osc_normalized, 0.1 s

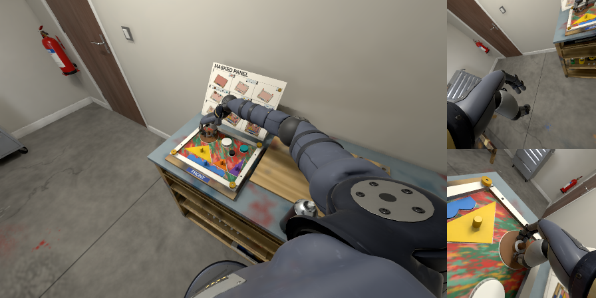R 688 -281 909, 0 0 -100, 74 67 0, 30, tips 15 24 124, 24 69 126, 6 69 125, -10 43 56, -22 42 51. L 376 482 1241, 0 0 -100, -94 34 0, 34, tips 15 -22 124, 24 -72 126, 6 -71 125, -10 -40 66, -22 -39 60. Base. Head -30 49. Camera 118 -39 1498, 57 -33 -75, -50 -87 0

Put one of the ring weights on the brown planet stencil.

[0.000, 0.000, 0.000, 0.000, 0.000, 0.000, 0.15, 0.000, -0.006, 0.000, -0.003, 0.008, 0.000, 0.000, 0.014, -0.001, 0.000, -0.004, 0.013, 0.000, -0.007, 0.020, 0.000, 0.000, 0.000, 0.000, 0.000, 0.000, 0.29, 0.000, 0.000, 0.000, 0.000, 0.000, 0.000, 0.000, 0.000, 0.000, 0.000, 0.000, 0.000, 0.000, 0.000, 0.000, 0.000, 0.000, 0.000, 0.000, 0.000]
